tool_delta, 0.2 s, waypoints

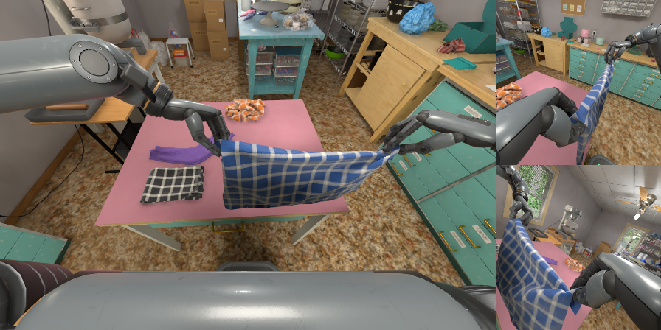R 335 289 256, -39 91 14, -47 -32 82, 0, tips 14 42 123, 24 51 125, 6 55 126, -13 47 121. L -65 284 242, 36 76 -53, -70 -15 -69, 0, tips 16 -45 120, 24 -57 124, 6 -56 123, -13 -53 121. Base. Head 0 54. Camera 700, 0 81 58, 100 0 0

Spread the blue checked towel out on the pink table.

R488501525t508534481i498478489m500487493r500501500 L479490513500499498500t505476487i499518492m500507497r500500500 B500500500 E500499
